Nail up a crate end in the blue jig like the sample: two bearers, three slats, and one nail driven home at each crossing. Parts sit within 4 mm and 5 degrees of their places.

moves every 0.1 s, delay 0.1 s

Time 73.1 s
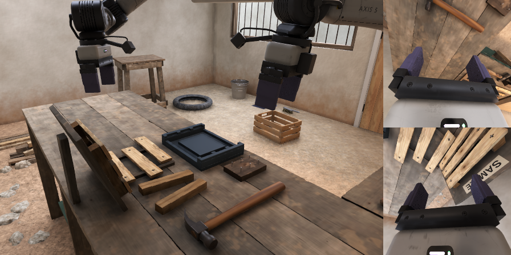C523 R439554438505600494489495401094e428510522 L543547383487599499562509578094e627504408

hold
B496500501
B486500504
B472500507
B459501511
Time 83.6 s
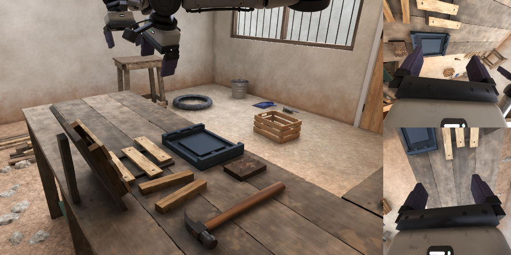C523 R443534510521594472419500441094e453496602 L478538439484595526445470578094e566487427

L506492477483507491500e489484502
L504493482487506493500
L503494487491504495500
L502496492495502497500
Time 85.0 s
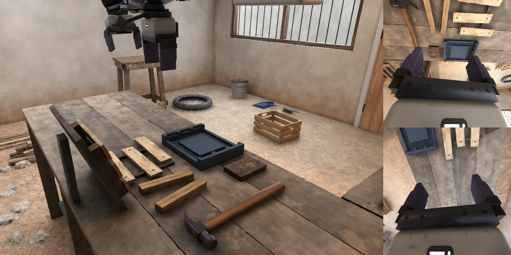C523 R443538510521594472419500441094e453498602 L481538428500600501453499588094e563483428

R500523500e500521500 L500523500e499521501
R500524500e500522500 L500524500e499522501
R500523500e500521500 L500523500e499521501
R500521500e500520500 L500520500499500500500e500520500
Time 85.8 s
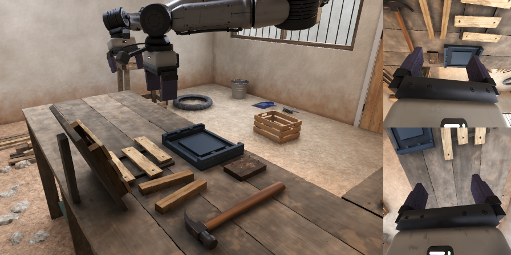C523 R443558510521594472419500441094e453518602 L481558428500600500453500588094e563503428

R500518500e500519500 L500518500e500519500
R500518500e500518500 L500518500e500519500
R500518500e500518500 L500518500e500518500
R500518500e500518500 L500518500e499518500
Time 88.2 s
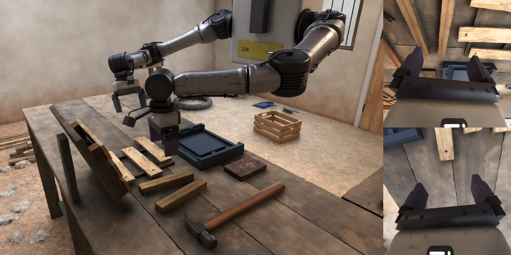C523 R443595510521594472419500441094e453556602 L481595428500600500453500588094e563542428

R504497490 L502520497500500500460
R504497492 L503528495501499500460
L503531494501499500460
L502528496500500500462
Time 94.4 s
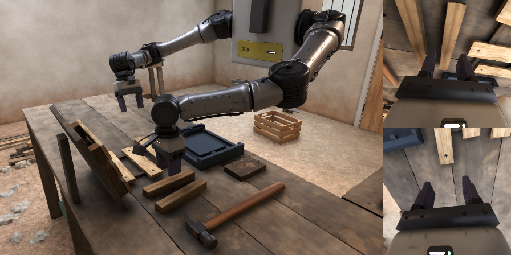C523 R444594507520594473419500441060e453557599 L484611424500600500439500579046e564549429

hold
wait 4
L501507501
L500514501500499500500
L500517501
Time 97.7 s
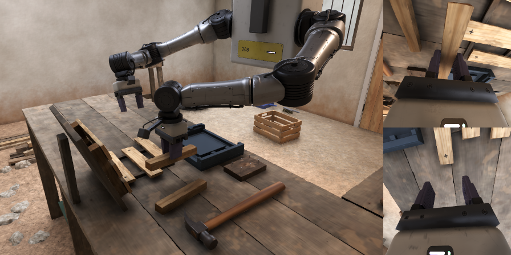C523 R444594507520594473419500441060e453557599 L488604440501600500439500579029e567549427

L509501552502500499500
L509501552502501499500
L509502553
L509502553501501499500
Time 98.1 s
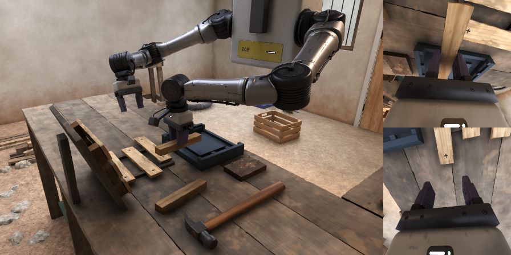C523 R444594507520594473419500441060e453557599 L492605463503600502440500580029e565552430

L509501552501501498500
L509501552
L508501551501500499500
L508501548502501499500
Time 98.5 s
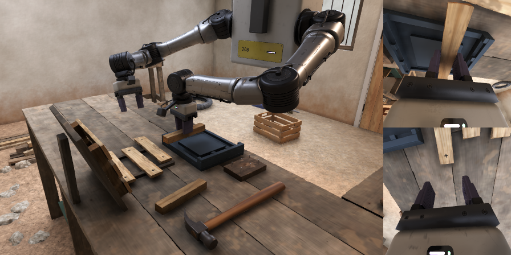C523 R444594507520594473419500441060e453557599 L495606483504600503440500580029e560555435

L507501538
L505501527
L502500513
hold
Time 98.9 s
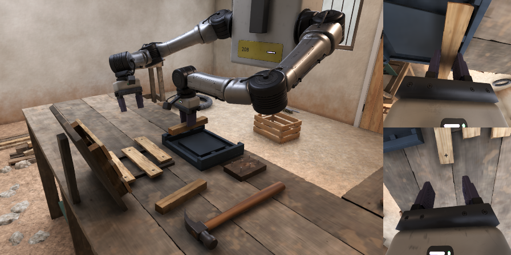C523 R444594507520594473419500441060e453557599 L499606500505600504441500581029e555558442

hold
hold
hold
L500509500500500499500
L500518499
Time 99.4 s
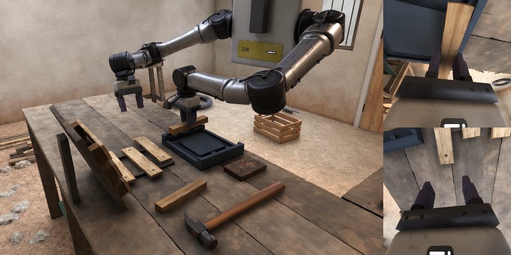C523 R444594507520594473419500441060e453557599 L499607501505600504441500581029e555559443

L500518499500500499500
L500512500
L498506502
L498503503
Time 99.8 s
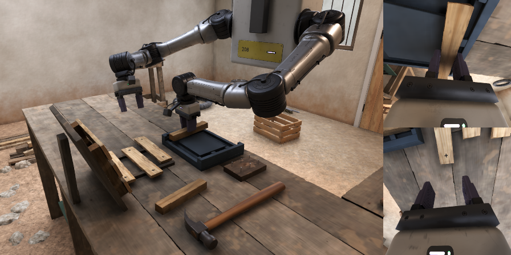C523 R444594507520594473419500441060e453557599 L499613501507600504441501581029e555562444

L499503502
L499505500
L498504499
L497502498
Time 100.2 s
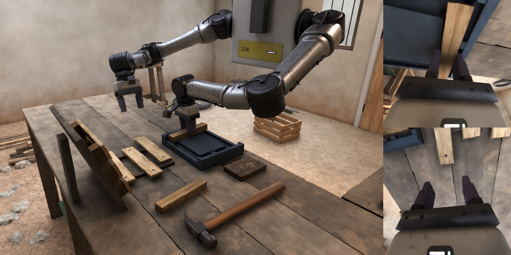C523 R444594507520594473419500441060e453557599 L498615502507600504441501581029e555562445

L498503498499500502500
L500505499498500503500
L501506500497500504500
L500505500498500504500
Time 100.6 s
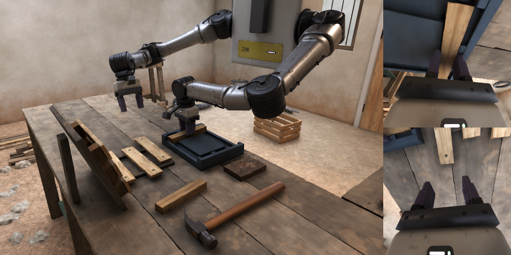C523 R444594507520594473419500441060e453557599 L498616501504600503441500581029e555563445

L500503500499500502500
hold
hold
L500501499499500500510
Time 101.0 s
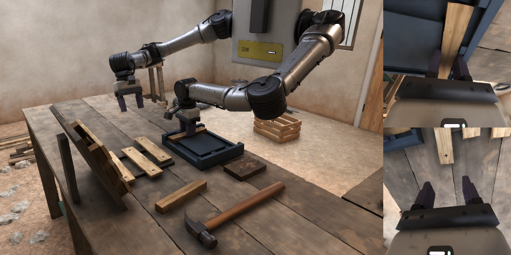C523 R444594507520594473419500441060e453557599 L498618501501600501441500581029e556563445

L501501499499500500505
hold
hold
hold
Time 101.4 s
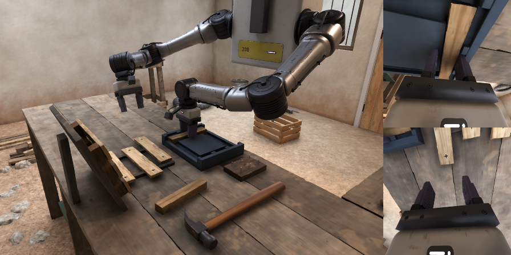C523 R444594507520594473419500441060e453557599 L498618501501600500441500581034e556563444

hold
L500500500
L500500500
hold
hold
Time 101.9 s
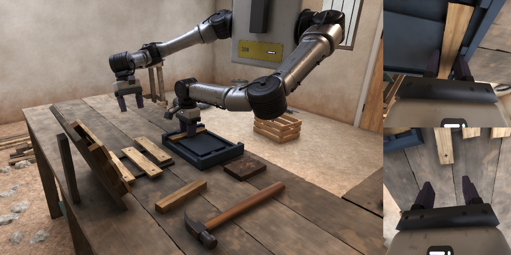C523 R444594507520594473419500441060e453557599 L498618501501600500441500581034e556563444

L500489499
L500477496500500500512
L499472482499498502500
L498475468497497504500
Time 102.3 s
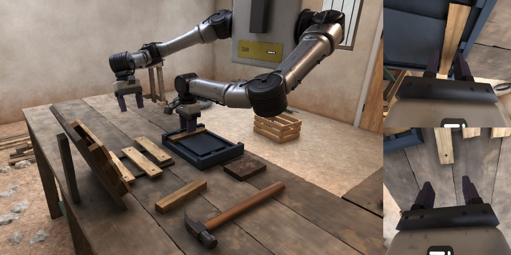C523 R444594507520594473419500441060e453557599 L498611499500600500441500581034e556561443

L498485456496497505500
L497494450496496506500
L497498448496495507500
L498498447495496507500
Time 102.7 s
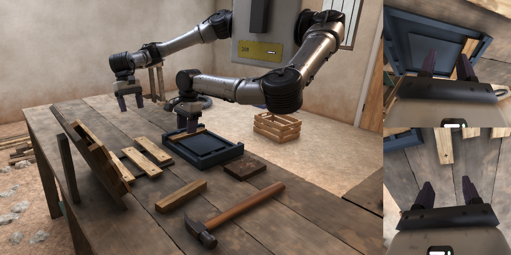C523 R444594507520594473419500441060e453557599 L497606480492599494436499577046e563555433

L498499447496496506500
L498500448497496504500
L498500448499497501500
L498501448501498499500
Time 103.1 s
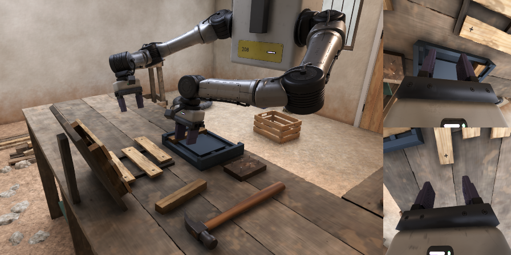C523 R444594507520594473419500441060e453557599 L495605457485598488432498573046e573552425

L499502449502499497500
L500503450504500495500
L500503450505500494500
L500504451505500493500
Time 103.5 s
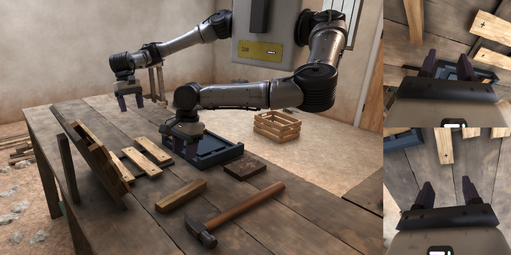C523 R444594507520594473419500441060e453557599 L495606431492600494431499572046e578549421

L500506452505500494500
L499508455504500495500
L500509465
L500509477500500499500
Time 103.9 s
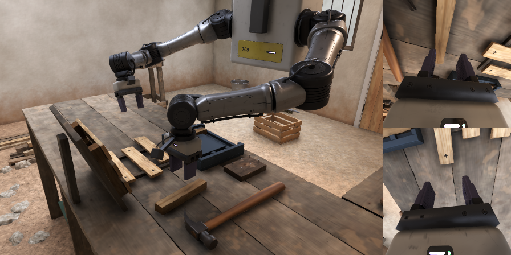C523 R444594507520594473419500441060e453557599 L495610412500600500431500572046e574548422

L500506489
hold
hold
hold
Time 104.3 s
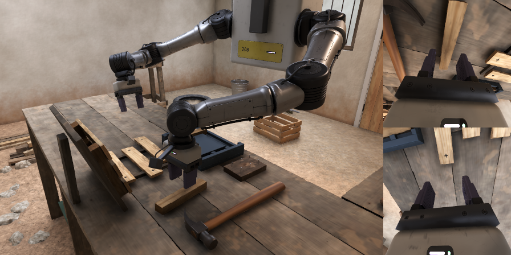C523 R444594507520594473419500441060e453557599 L495611410500600500431500572046e573549423

L499507500
L499514500
L499517501
L500517500
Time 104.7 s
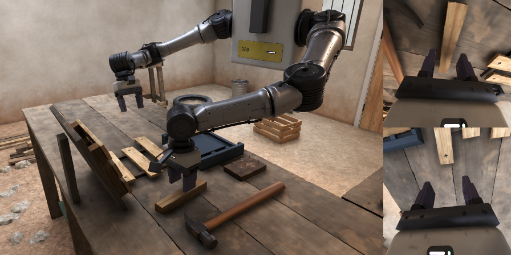C523 R444594507520594473419500441060e453557599 L494616410500600500431500572046e572551425

L500515499
L500512500
L500508501
hold
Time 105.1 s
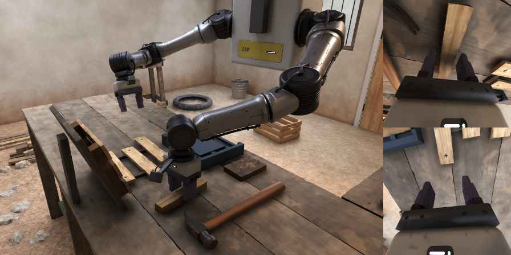C523 R444594507520594473419500441060e453557599 L494621410500600500431500572046e571553426

hold
L500499499500500500460
L500499499500500500460
L500500500500500500460
L500500500500500500460
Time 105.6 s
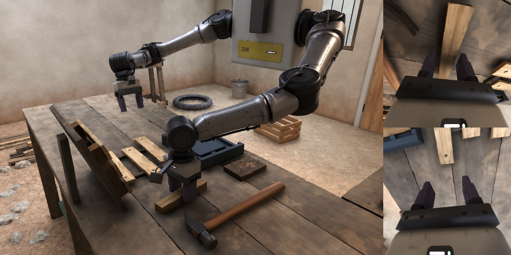C523 R444594507520594473419500441060e453557599 L494621409500600500431500572042e571553426

L500500500500500500467
hold
hold
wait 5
L500488500
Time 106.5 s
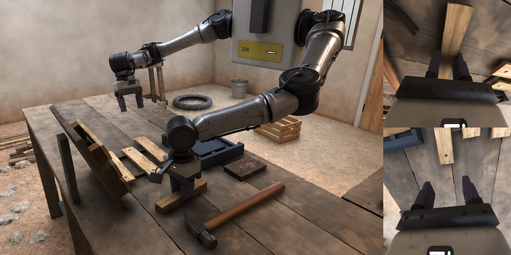C523 R444594507520594473419500441060e453557599 L494621410500600500431500572029e571553426

L500475501
L502464505
L506461512
L513473527501502499500
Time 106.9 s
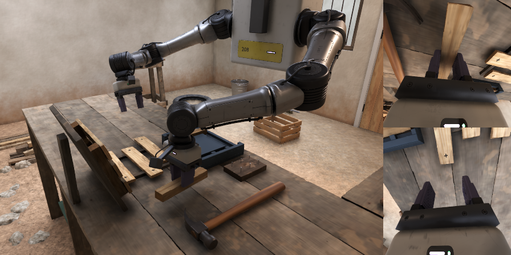C523 R444594507520594473419500441060e453557599 L495610411500600500431500572029e574549423

L520490541502503498500
L523500548502503498500
L523502548501503498500
L523502548501503498500
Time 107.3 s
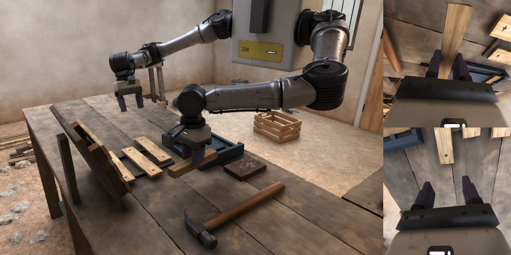C523 R444594507520594473419500441060e453557599 L503605429502600501434500575029e582547418

L523502548502503498500e510505498
L523503548502503498500e507504499
L523503548502503498500
L522503547502503499500
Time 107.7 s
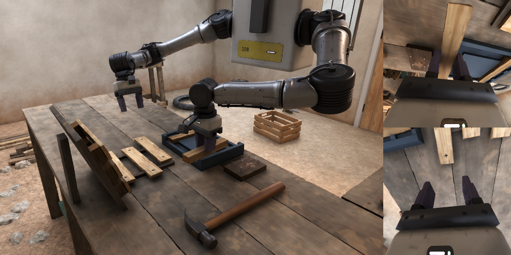C523 R444594507520594473419500441060e453556599 L514605449504600502437501578029e587549417

L520502544502503499500
L516502535501503499500
L511501525501502499500
L506500512
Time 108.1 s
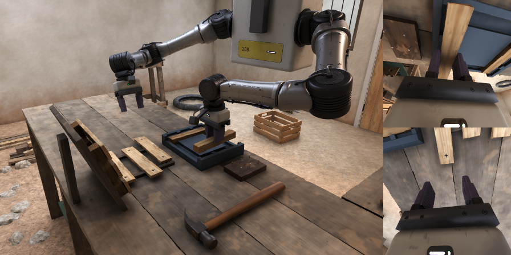C523 R444594507520594473419500441060e453556599 L522606466505600504441500581029e587553418

L502500503
hold
hold
L500510500
